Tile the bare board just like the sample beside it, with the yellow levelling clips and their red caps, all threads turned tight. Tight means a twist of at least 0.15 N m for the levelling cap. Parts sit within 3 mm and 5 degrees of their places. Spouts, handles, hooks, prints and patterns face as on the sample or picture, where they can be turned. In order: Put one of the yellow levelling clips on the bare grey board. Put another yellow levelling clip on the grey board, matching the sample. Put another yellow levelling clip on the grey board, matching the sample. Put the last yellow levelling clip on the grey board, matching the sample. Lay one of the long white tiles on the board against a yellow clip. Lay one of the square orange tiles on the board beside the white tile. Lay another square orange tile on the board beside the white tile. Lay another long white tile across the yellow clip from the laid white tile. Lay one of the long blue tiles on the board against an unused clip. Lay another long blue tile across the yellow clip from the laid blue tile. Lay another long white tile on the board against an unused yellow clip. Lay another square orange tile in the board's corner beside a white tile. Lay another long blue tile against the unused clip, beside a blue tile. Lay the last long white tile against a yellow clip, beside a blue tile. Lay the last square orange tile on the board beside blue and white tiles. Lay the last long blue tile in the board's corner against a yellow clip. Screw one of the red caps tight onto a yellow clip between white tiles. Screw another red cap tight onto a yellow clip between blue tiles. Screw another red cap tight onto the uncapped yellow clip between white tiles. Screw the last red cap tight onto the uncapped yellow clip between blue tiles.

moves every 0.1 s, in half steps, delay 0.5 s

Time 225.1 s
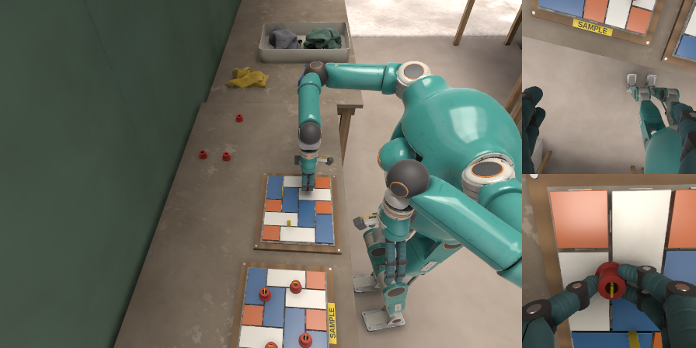C546 R529740458500600500486500401016t500483645i512516646m488517646e540675532 L561682354501600500490500599126t500575645i512426647m488426647e618645311

R501500497501608502500
R499500498503608501500
R499500498503608501500e499504496
R499500498501608502500
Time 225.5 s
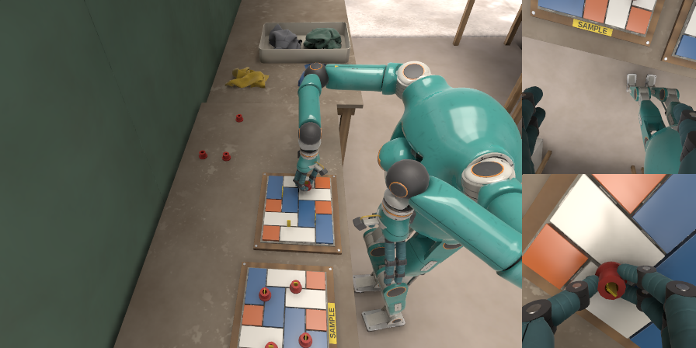C546 R530740458501600500419501442016t500483645i512516646m488517646e541676532 L561682354501600500490500599126t500575645i512426647m488426647e618645311

R499500498501608502500
R499500498501608502500
R500502500501608502500e500506500
R498502501501602502500
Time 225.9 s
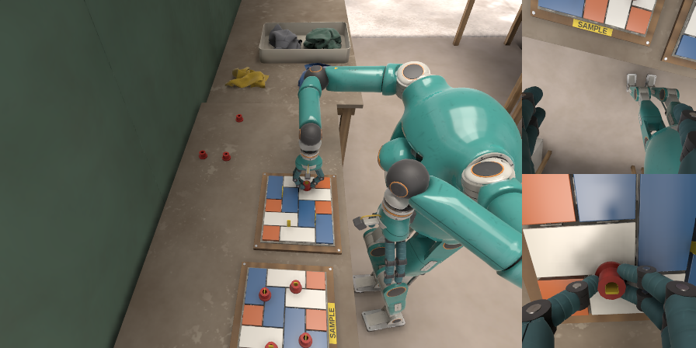C546 R530741457501600501402501519016t500483645i512516646m488517646e541678531 L561682354501600500490500599126t500575645i512426647m488426647e618645311

R500500500501564502500
R500500500500524500500
hold
hold
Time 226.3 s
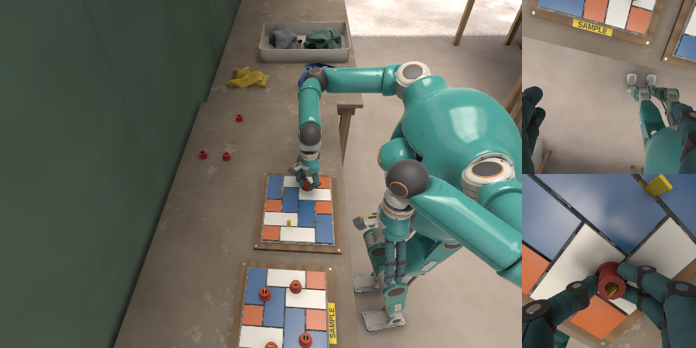C546 R530741457501600501446500584016t500483645i512516646m488517646e541680531 L561682354501600500490500599126t500575645i512426647m488426647e618645311

R500500500500496500500t500514495i500489496m500488496
R500500500500488500500t500505499i500496499m500496499
R500500500500474500500t500499500i500501500m500501500
R502500499500458500500t500498500i500502500m500502500
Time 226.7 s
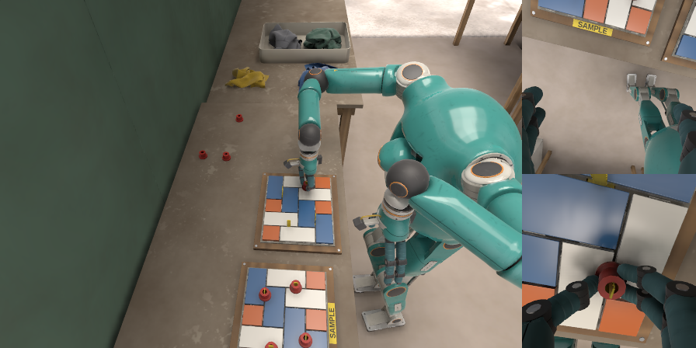C546 R529741457501600501482499598016t500483645i512516646m488517646e541681531 L561682354501600500490500599126t500575645i512426647m488426647e618645311

R502500499499428498500t500497500i500503500m500503500
R501500502497404499500i500503500m500503500
R501500502497394499500m500503500e499486504
R501500502499390498500
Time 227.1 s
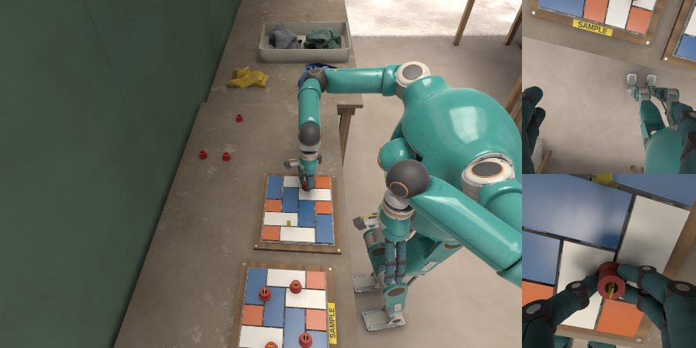C546 R529741457501600501475500597017t500482645i512517647m488517646e541681531 L561682354501600500490500599126t500575645i512426647m488426647e618645311

R501500502499390498500t500499500
R501500502499390498500t500498500
R501500502499390498500
R499500503499390498500
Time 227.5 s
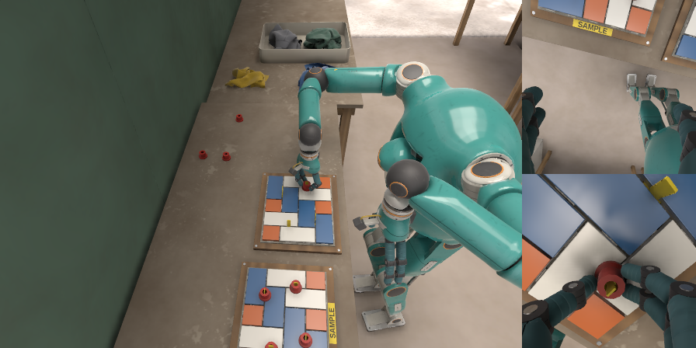C546 R530741457501600500426500568024t500479646i512521647m488520647e541680531 L561682354501600500490500599126t500575645i512426647m488426647e618645311

R499500503499390498500e500486500
R499500503499390498500
R498500501499390498500
R498502501499388498500
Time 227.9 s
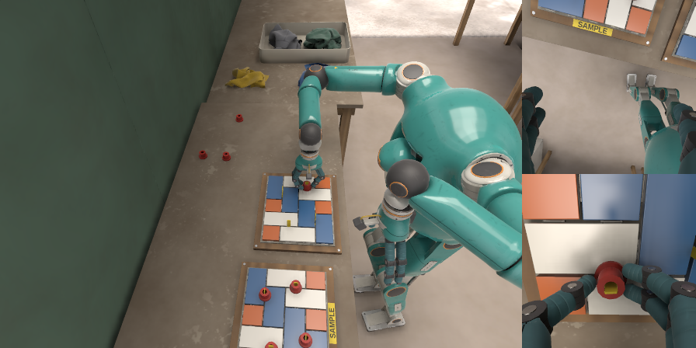C546 R530741458501600500400501492026t500478646i512521647m488521647e541678532 L561682354501600500490500599126t500575645i512426647m488426647e618645311

R498500501499388498500
R498498501499390498500
R497500499499390498500e497488499
R497500499499390498500
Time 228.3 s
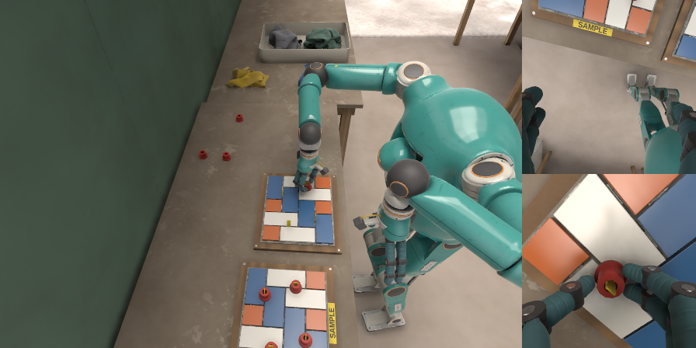C546 R530741458501600500438501422027t500477646i512521647m488521647e541676532 L561682354501600500490500599126t500575645i512426647m488426647e618645311

R497500499499390498500
R497500499499390498500
R499500498499390498500
R499500498499390498500e499490498
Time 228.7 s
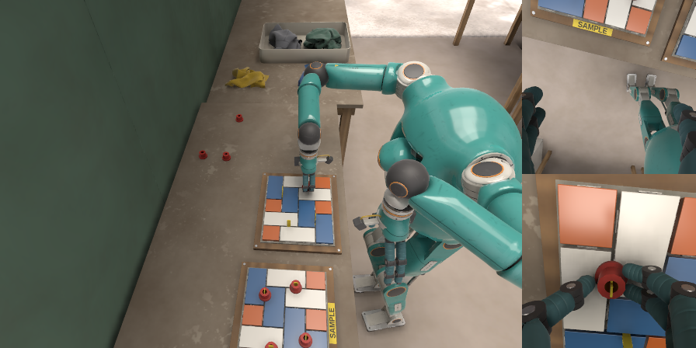C546 R529741458501600500516500401027t500477646i512521647m488521647e540675532 L561682354501600500490500599126t500575645i512426647m488426647e618645311

R499500498499390498500
R499498498499390498500
R502502499499390498500
R501500497497390499500
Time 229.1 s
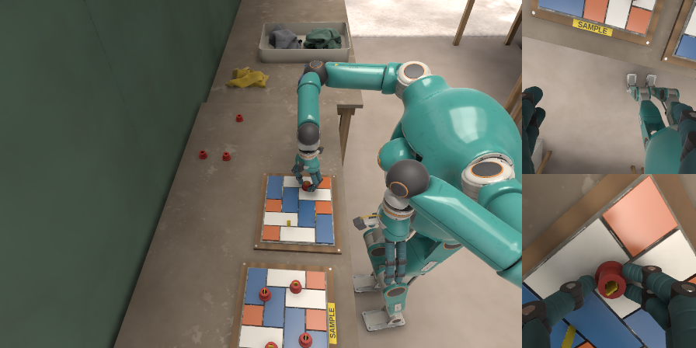C546 R529741458501600501583499444027t500477646i512521647m488521647e540673531 L561682354501600500490500599126t500575645i512426647m488426647e618645311

R501500497499390498500e499492498
R502500499499398498500
R502500499500436500500
R500500500500476500500
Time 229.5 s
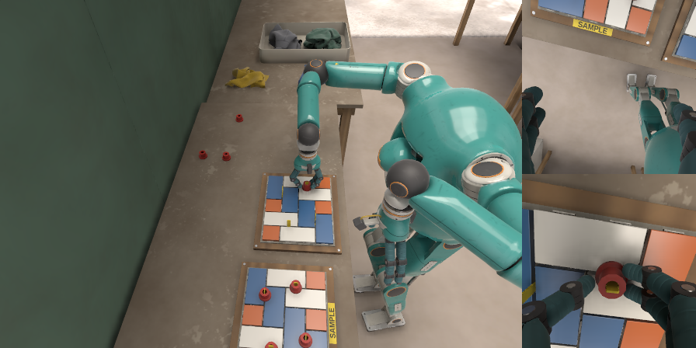C546 R529741458501600501597499523027t500477646i512521647m488521647e540672531 L561682354501600500490500599126t500575645i512426647m488426647e618645311

hold
hold
R500500500500504500500t500505500i500496500m500496500
R500500500500508500500i500495500m500495500
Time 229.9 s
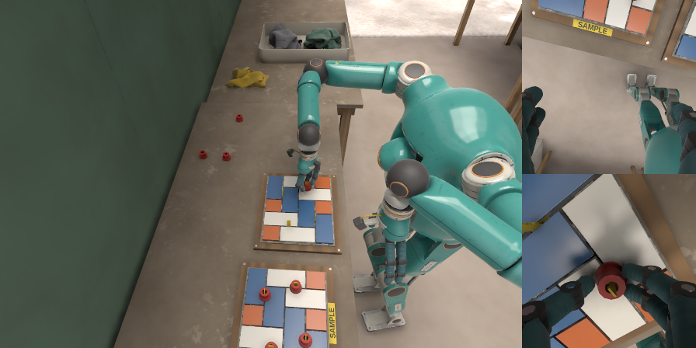C546 R529741457501600501555499584027t500477646i512521647m488521647e540671530 L561682354501600500490500599126t500575645i512426647m488426647e618645311

R500500500500510500500t500505500i500495500m500495500
R500500500500510500500t500501500i500495500m500495500
R500500500500510500500t500505498i500497499m500497499
R500500500500512500500t500512495i500492497m500492497
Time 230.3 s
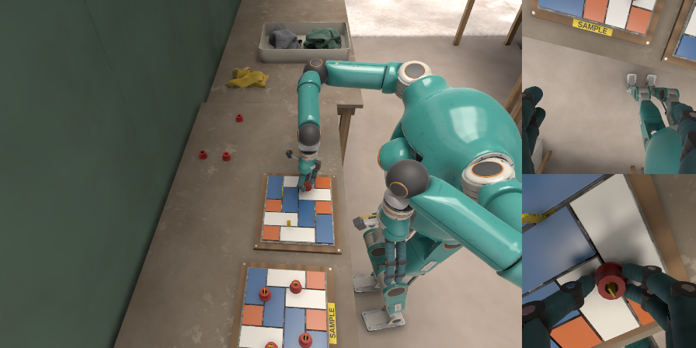C546 R529741457501600501551499586027t500477646i512521647m488521647e540671530 L561682354501600500490500599126t500575645i512426647m488426647e618645311

R500500500500528500500t500519492i500487495m500487495
R500500500501550502500t500520492i500485494m500486495
R498500501501574502500t500519492i500485494m500485494
R498500501501592502500e501498502
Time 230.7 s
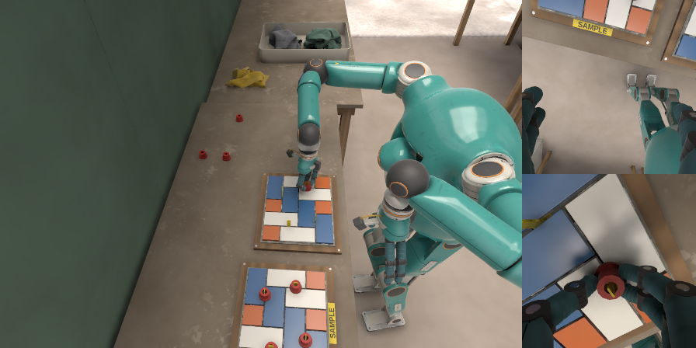C546 R529741457501600501557499582020t500480646i512517647m488517647e540671530 L561682354501600500490500599126t500575645i512426647m488426647e618645311

R499500503501600502500i500485494
R499500503501602502500
R501500502501604502500
R501500502501604502500
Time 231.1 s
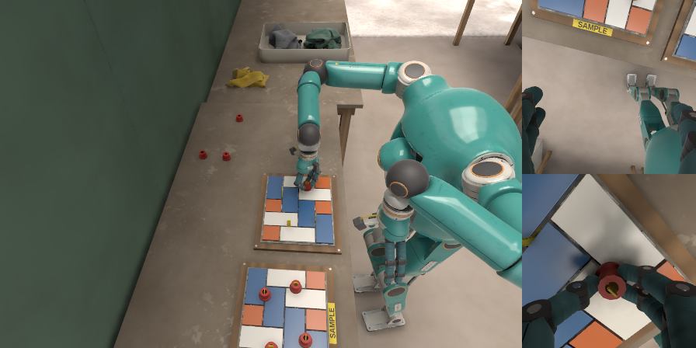C546 R529741457501600501578499563016t500484645i512517647m488517647e540672530 L561682354501600500490500599126t500575645i512426647m488426647e618645311

R501500502501604502500e501500502
R501500502501602502500
R501500502501602502500
R501502502501604502500
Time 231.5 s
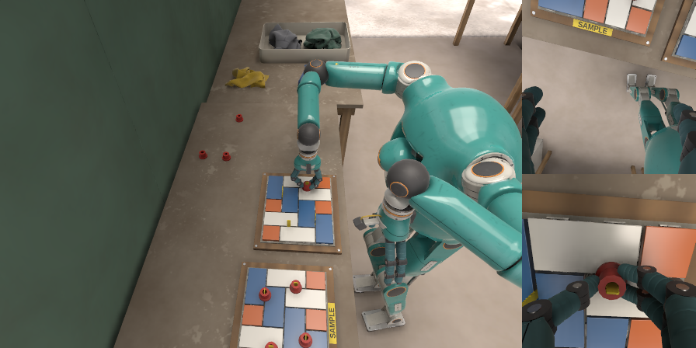C546 R529741458501600501600499494016t500484645i512517646m488517646e540672531 L561682354501600500490500599126t500575645i512426647m488426647e618645311

R501502502503604501500
R500502500503602501500
R500502500501602502500e499502498
R502502499501604502500
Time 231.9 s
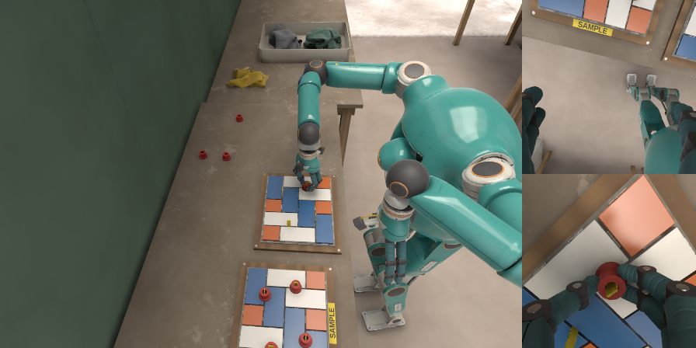C546 R529741458501600500567499426016t500483645i512516646m488517646e540673531 L561682354501600500490500599126t500575645i512426647m488426647e618645311

R502502499503604501500
R500502500503600501500
R500502500501578502500
R500502500501556502500
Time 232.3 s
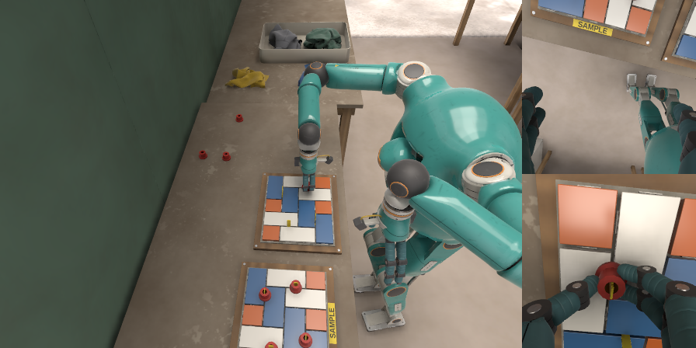C546 R529741458501600500497500400016t500483645i512516646m488516646e541675532 L561682354501600500490500599126t500575645i512426647m488426647e618645311

R500500500502544499500
R500500500502542499500
R500502500500542500500e499496498
R500502500500542500500
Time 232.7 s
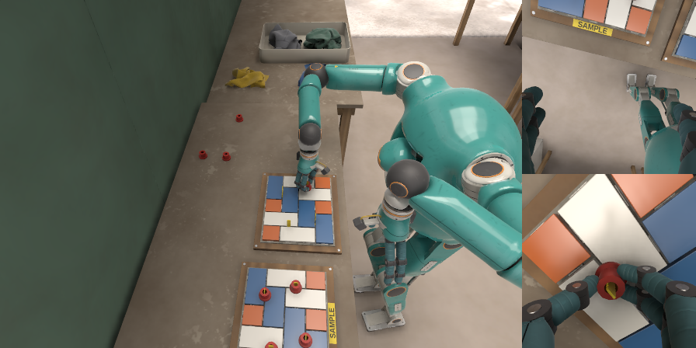C546 R530741458501600500430501428016t500483645i512516646m488516646e541676532 L561682354501600500490500599126t500575645i512426647m488426647e618645311

R500502500500542500500
R500502500502542499500
R500502500502542499500
R500502500500540500500
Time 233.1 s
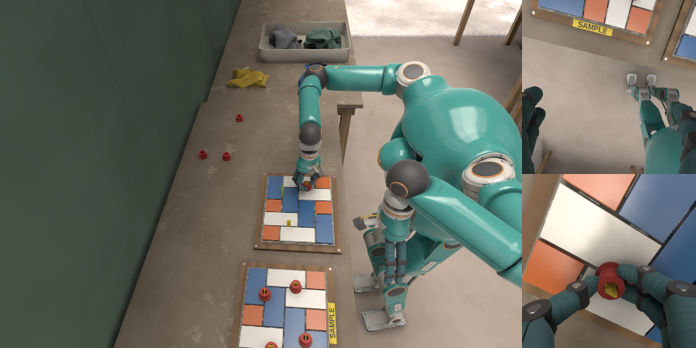C546 R530741458501600500410501456016t500483645i512516646m488516646e541677532 L561682354501600500490500599126t500575645i512426647m488426647e618645311

R500500500500490500500
hold
hold
hold
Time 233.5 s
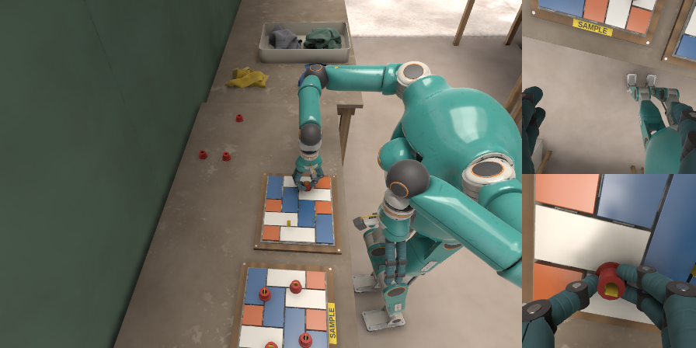C546 R530741458501600500401501485016t500483645i512516646m488517646e541677532 L561682354501600500490500599126t500575645i512426647m488426647e618645311

hold
R500500500500506500500
R500500500500512500500
R500500500500514500500
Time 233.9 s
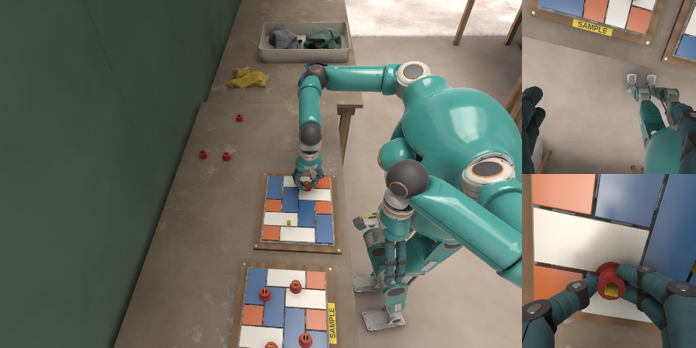C546 R530741458501600500401501485016t500483645i512516646m488517646e541678531 L561682354501600500490500599126t500575645i512426647m488426647e618645311

R500500500500512500500
R500500500500508500500i500487495
hold
hold
R500500500500508500500
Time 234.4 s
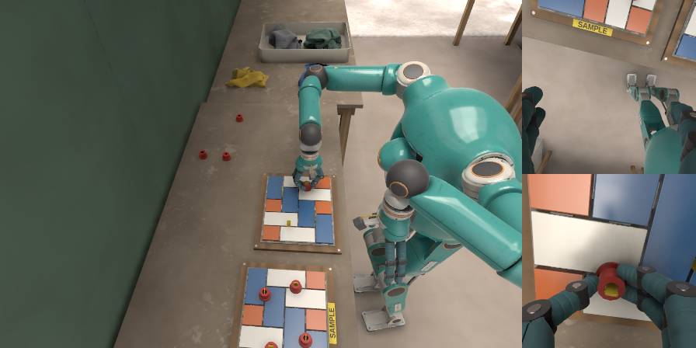C546 R530741457501600500401501490016t500483645i512516646m488517646e541678531 L561682354501600500490500599126t500575645i512426647m488426647e618645311

R500500500500514500500
R500500500500516500500
R499500503500514500500
R499500503
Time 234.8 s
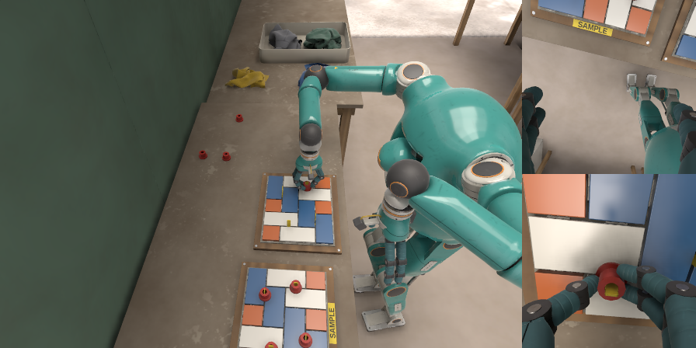C546 R530741457500600500400501494016t500483645i512516646m488517646e541678531 L561682354501600500490500599126t500575645i512426647m488426647e618645311

R501500502502504499500
Ri500489496m500484494
hold
hold
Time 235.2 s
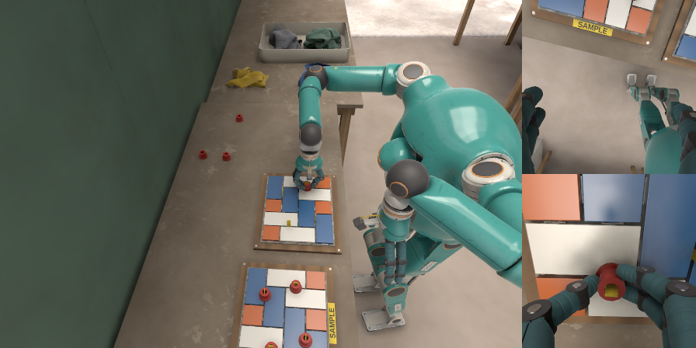C546 R530741457500600500400500502016t500483645i512515646m488518646e541678531 L561682354501600500490500599126t500575645i512426647m488426647e618645311

R501500502500506500500
R501500502500512500500
R501500502500516500500
R501500502500514500500
R501500504499510498500
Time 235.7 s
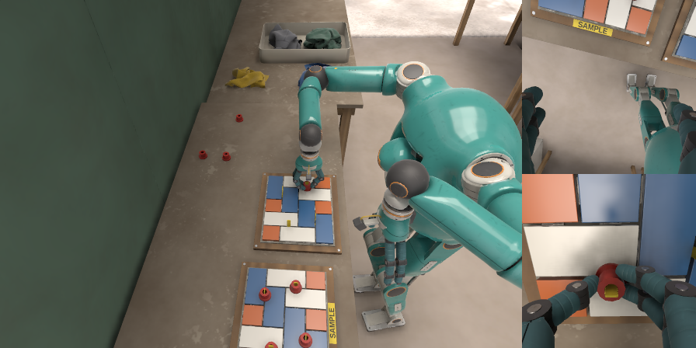C546 R530741457501600501400501505016t500483645i512515646m488518646e540678531 L561682354501600500490500599126t500575645i512426647m488426647e618645311

hold
R501500504500502500500i500490497m500482494
hold
Rt500514494i500493497m500486495
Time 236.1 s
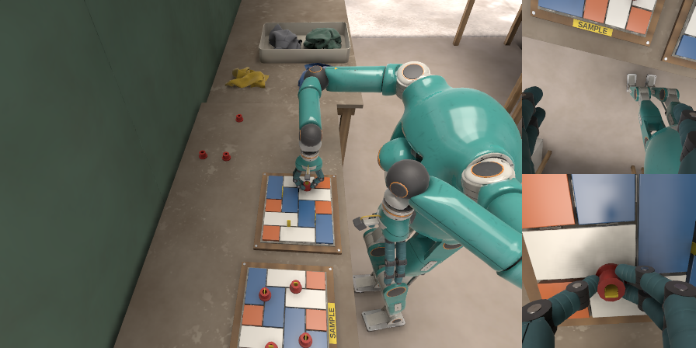C546 R530741457500600501401500511016t500483645i512514646m488518646e541678531 L561682354501600500490500599126t500575645i512426647m488426647e618645311

R501502504t500505499i500497499m500495499
Rt500499500i500501500m500501500
Rt500498500i500502500m500502500
Rt500497500i500503500m500503500
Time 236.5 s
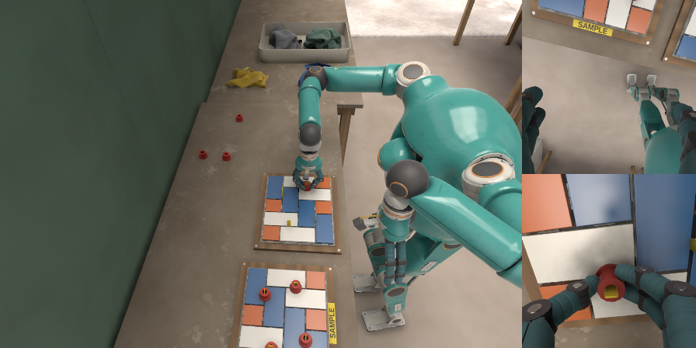C546 R530741457501600500401501515015t500484645i512514646m488518646e541679531 L561682354501600500490500599126t500575645i512426647m488426647e618645311

R501500504t500496500i500504500m500504500
R501492502t500492500i500510500m500507500
R500474500i500511500m500504500
R499458503500498500500i500507500
R500448517500492500500i500502500
R504448537500482500500
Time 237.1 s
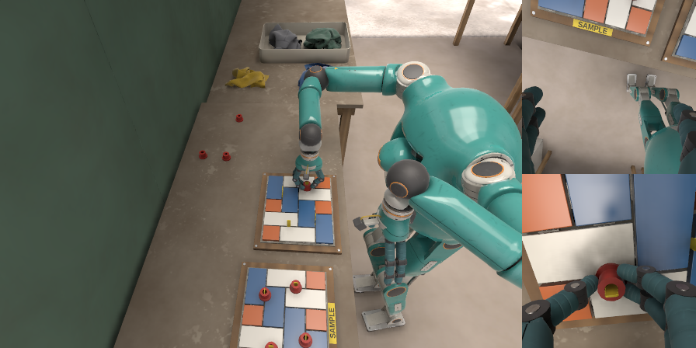C546 R530741457501600500401500516021t500481646i512516646m488521647e541679531 L561682354501600500490500599126t500575645i512426647m488426647e618645311

R505464562500474500500e522468556
R506484578499470498500e533476571
R507496580499472498500
R506500572502474499500
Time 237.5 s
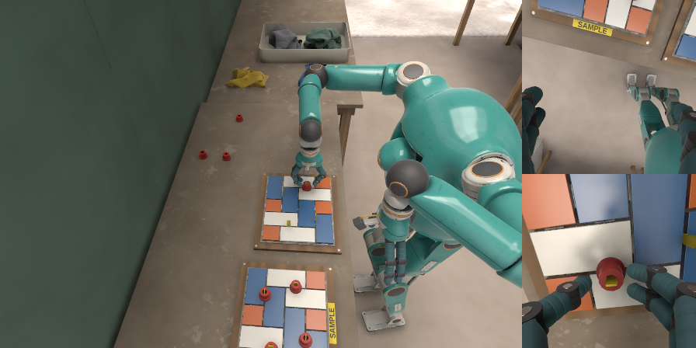C546 R530736458501600500401501515036t500473646i512526646m488526647e541676532 L561682354501600500490500600126t500575645i512426647m488426647e618645311

R505502557502478499500
R502500544500484500500
R502500525499492498500
hold
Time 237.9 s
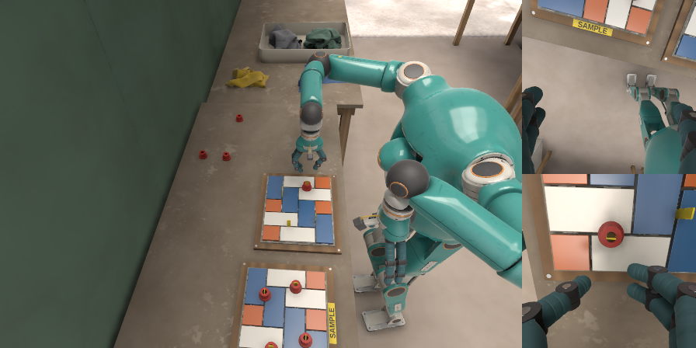C546 R531728470501600500400501498036t500473646i512526646m488526647e545670543 L561682354501600500490500599126t500575645i512426647m488426647e618645311

hold
hold
B501498502
B504494510
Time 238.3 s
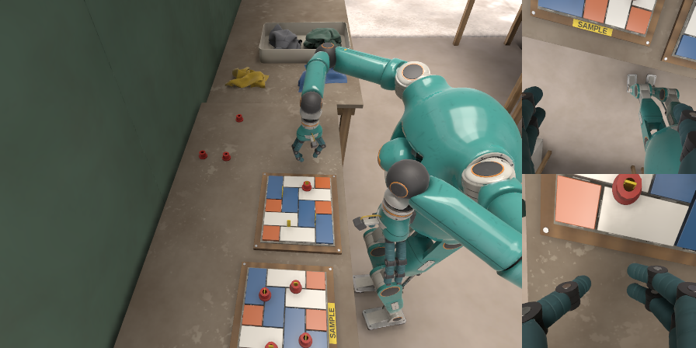C546 R532728483500600500402500481036t500473646i512526646m488526647e552668555 L561682354501600500490500599126t500575645i512426647m488426647e618645311

B508488520
B513481530
B517475539
R497502503500500500500 B519471546
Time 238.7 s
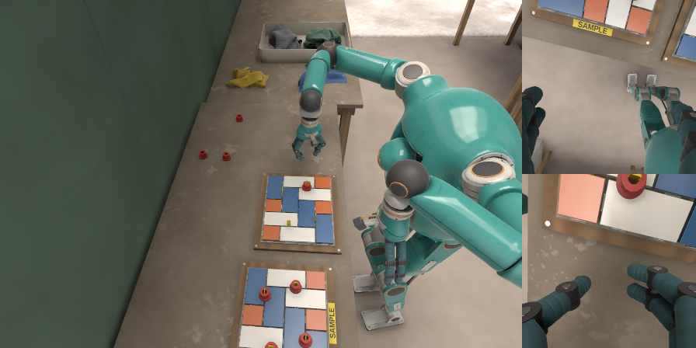C546 R532728484501600500402501480036t500473646i512526646m488526647e553668555 L561682354501600500490500599126t500575645i512426647m488426647e618645311

B521468550
B523467553
B523467553
B522469551
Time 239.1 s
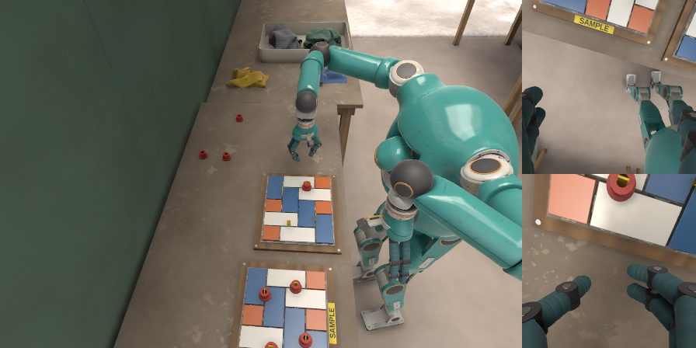C546 R527728482501600501403501475036t500473646i512526646m488526647e544668555 L563682354500600500485500599126t500575645i512426647m488426647e622645315

B519471546
B517475540
B513480532
B509486523
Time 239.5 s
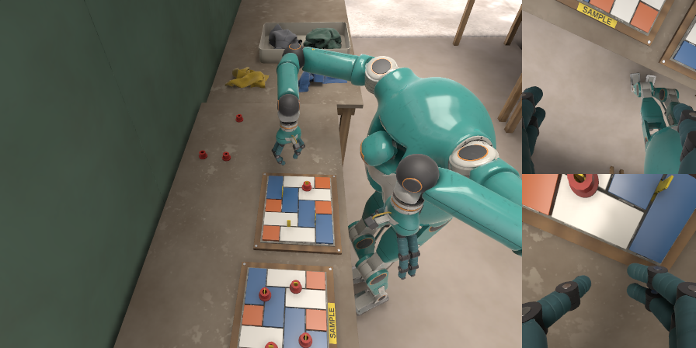C546 R512728479501600501408501461036t500473646i512526646m488526647e518668553 L566682358500600500470500595126t500575645i512426647m488426647e631645327

B505493512
hold
R502498498
hold
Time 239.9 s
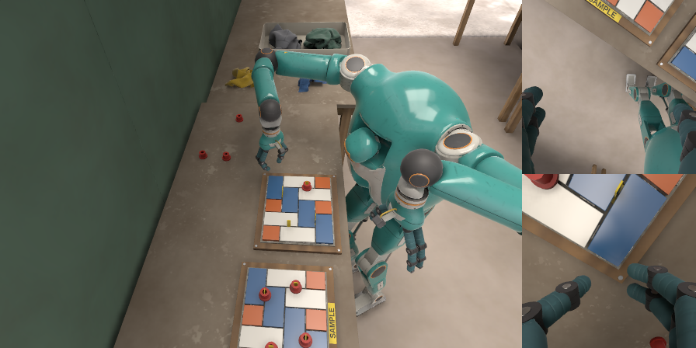C546 R498728473501600501414501448036t500473646i512526646m488526647e494668548 L569682361501600500457500590126t500575645i512426647m488426647e638645340

hold
hold
hold
hold
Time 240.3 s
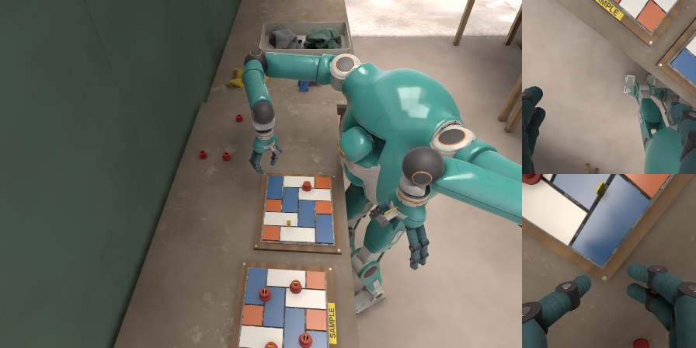C546 R494728471501600501417501445036t500473646i512526646m488526647e486668545 L570682362501600500453500588126t500575645i512426647m488426647e639645344

R492500528500490500500
R481500557500478500500
R474500579500470500500
R471500589500464500500
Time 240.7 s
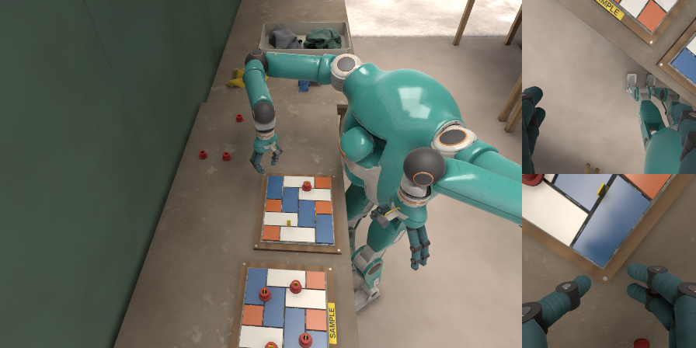C546 R494728471501600501417501445036t500473646i512526646m488526647e487668545 L570682362501600500453500588126t500575645i512426647m488426647e639645344

R471500595500462500500
R471500597500462498500
R471500597500462498500
R469500594500462500500
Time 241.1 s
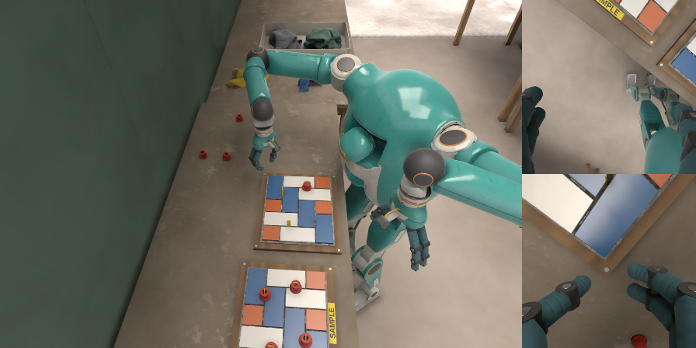C546 R492728477500600501421501438036t500473646i512526646m488526647e489667551 L570682361501600500453500588126t500575645i512426647m488426647e639645344

R469500594500462500500
R469500594500462500500
R469500594500462500500
R469500596500462500500
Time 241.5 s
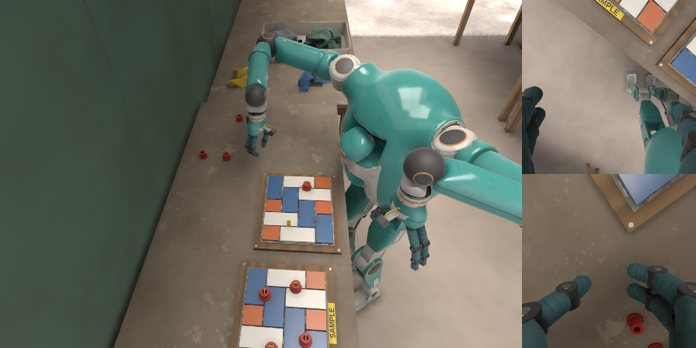C546 R486728497500600501441501419036t500473646i512526646m488526647e498661570 L570682362501600500453500588126t500575645i512426647m488426647e639645344

R471500597500462500500
R471500595500462500500
R469502594500460500500
R469504594500460500500
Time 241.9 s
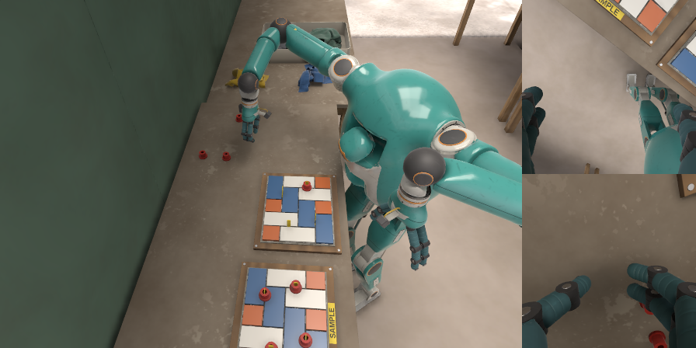C546 R479728517500600500466500406036t500473646i512526646m488526647e511653583 L570682362501600500453500588126t500575645i512426647m488426647e639645344

R469510592500462500500
R471516593502462500500
R471524587502462500500
R476532577500466500500
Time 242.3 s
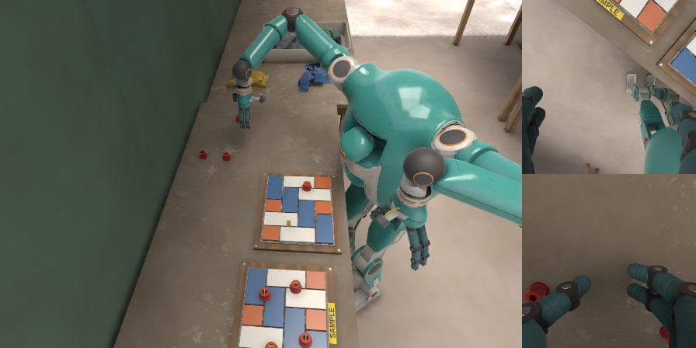C546 R472728538500600500493500400036t500473646i512526646m488526647e522646589 L570682362501600500453500588126t500575645i512426647m488426647e639645344

R483540553500472500500
R490540530500480500500
R495526512502488500500
hold
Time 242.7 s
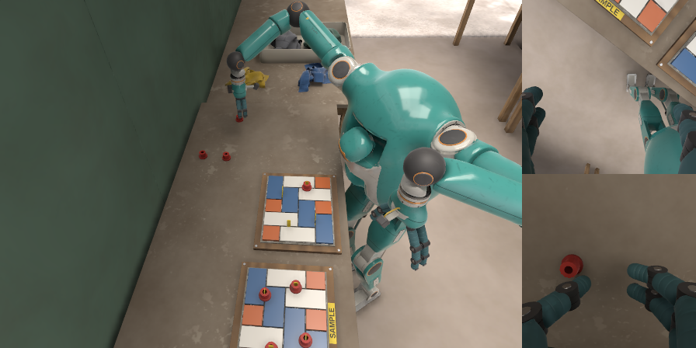C546 R465731558500600500522500402036t500473646i512526646m488526647e527643590 L570682362501600500453500588126t500575645i512426647m488426647e639645344

hold
hold
hold
hold
